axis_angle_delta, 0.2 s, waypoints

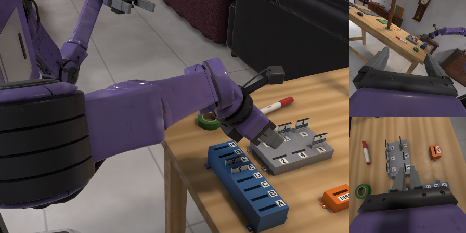R 611 -178 107, 70 15 -70, 21 -98 0, 16. L 410 437 166, 61 -79 -7, -76 -61 22, 94. Camera 330 -683 547, 14 80 -58, 99 -17 1

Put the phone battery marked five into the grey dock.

right position: -5.5 -1.7 -1.5; rotation: -0.30 0.95 -0.02 1.0
left position: 0.0 0.0 0.0; rotation: 0.20 0.07 0.98 0.2
